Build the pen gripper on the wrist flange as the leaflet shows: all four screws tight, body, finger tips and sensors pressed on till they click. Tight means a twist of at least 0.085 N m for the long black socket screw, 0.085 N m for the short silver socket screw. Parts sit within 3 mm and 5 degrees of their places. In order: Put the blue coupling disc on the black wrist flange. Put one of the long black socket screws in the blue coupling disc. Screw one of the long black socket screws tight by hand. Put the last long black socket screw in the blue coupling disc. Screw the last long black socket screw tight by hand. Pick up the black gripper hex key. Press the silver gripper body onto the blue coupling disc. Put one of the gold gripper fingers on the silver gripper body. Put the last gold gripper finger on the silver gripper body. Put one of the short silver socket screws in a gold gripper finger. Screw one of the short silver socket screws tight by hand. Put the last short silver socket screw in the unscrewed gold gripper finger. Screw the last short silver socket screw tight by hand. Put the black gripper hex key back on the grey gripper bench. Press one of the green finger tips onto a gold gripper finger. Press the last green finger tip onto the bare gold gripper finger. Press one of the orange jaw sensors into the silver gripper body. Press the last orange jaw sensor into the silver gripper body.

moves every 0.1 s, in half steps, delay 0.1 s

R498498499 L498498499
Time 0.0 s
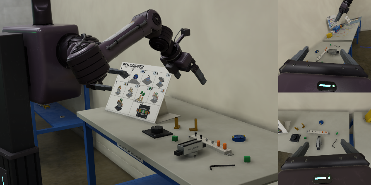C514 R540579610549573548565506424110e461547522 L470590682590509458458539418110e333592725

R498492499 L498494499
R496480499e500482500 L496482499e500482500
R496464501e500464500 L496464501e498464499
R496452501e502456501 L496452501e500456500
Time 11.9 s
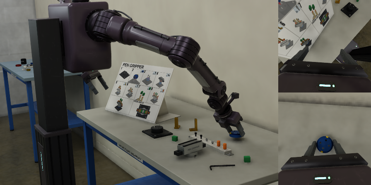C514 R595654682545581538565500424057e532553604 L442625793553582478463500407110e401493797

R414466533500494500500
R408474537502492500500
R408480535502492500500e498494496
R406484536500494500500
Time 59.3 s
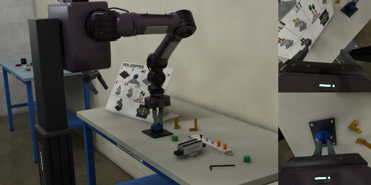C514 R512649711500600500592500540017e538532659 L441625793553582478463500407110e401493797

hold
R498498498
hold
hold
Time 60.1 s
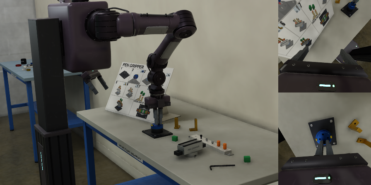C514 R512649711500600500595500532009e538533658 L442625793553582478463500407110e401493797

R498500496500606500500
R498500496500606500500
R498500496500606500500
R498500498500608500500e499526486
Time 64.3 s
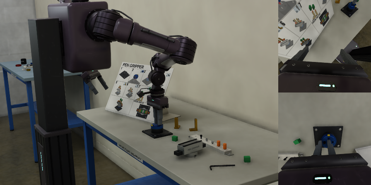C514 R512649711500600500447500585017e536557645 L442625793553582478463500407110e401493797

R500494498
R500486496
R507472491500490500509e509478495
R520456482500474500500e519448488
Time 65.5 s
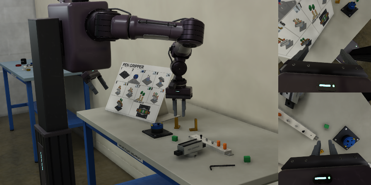C514 R538636693500600500404500528026e541539626 L442625793553582478463500407110e401493797

R566500448500448500500
R563504452500448500500
R554514459500452500500
R542522468500460500500
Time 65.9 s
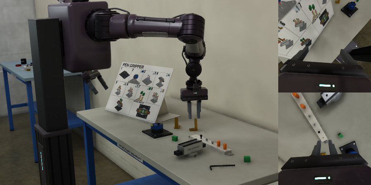C514 R552637683499600500401499489026e541534618 L441625793553582478463500407110e401493797

R524524478500472498500
R511524489500486498500
R503518494500494500500
R498508498
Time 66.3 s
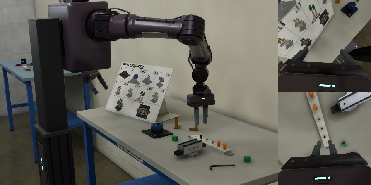C514 R557642679500600499404499471026e540535617 L442625793553582478463500407110e401493797

R498502500
hold
hold
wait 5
R498510498
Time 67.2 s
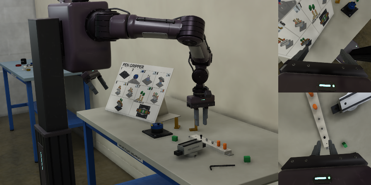C514 R557643679499600499404499471026e540536618 L442625793553582478463500407110e401493797

R498522496502500498500
R498538496
R500548496
R500542498
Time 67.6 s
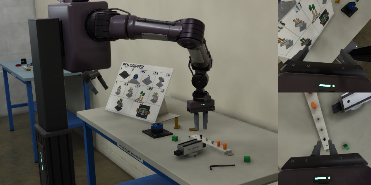C514 R557648679500600500404500471026e540539618 L441625793553582478463500407110e401493797

R500530498
R498516498
R498506498
hold
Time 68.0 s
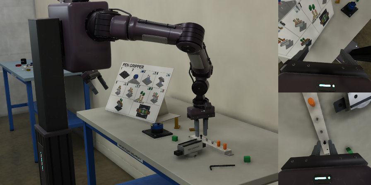C514 R557655679500600500404500471026e540542621 L442625793553582478463500407110e401493797

R498500498500502500500
R498498498500502500474
hold
hold
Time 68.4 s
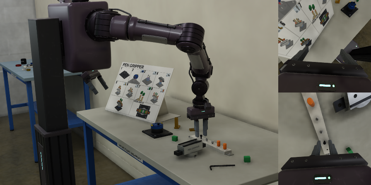C514 R557655679500600500404500471026e540543621 L442625793553582478463500407110e401493797

hold
hold
hold
hold
R500490498
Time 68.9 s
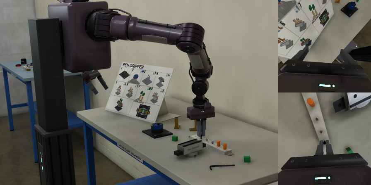C514 R557655679500600500404500471009e540543621 L442625793553582478463500407110e401493797

R496478500
R483458510
R467442523
R448444541
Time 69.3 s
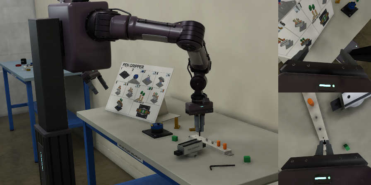C514 R555649681500600501404500472009e540541619 L442625793553582478463500407110e401493797

R428458555
R419470562
R419476564e506500557
R417480562e503502567
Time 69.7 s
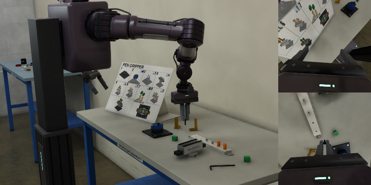C514 R542641692500600500404501472009e541539625 L441625793553582478463500407110e401493797

R417482562e501502572
R415488564
R417492562
R424502556
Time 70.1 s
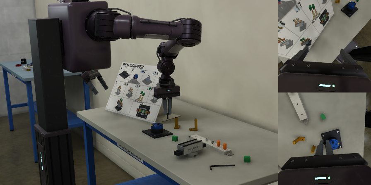C514 R521637708500600500404500472009e541539640 L441625793553582478463500407110e401493797

R435512550e482508575
R459522530e486496557
R483526510e491502529
R496520500e495508512
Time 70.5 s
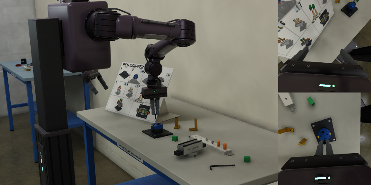C514 R509640717500600500404500472009e538541656 L441626794553582478463500407110e401493797

R500508496
R500502498
hold
hold
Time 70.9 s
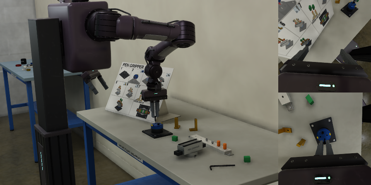C514 R509643717500600500404500472009e537542656 L442625793553582478463500407110e401493797

hold
hold
hold
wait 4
R498502496
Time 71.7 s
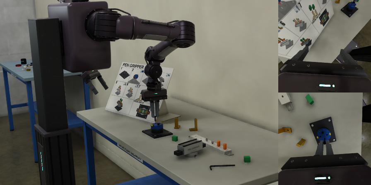C514 R509643717500600500404500472009e537542656 L441625793553582478463500407110e401493797

R498506496
R498510496
R498510498
R498508498
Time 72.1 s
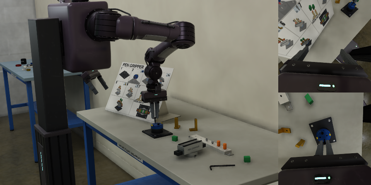C514 R509644717500600500404500472009e537543656 L441625793553582478463500407110e401493797

R498508498
R498508498
R500508496
R500510496
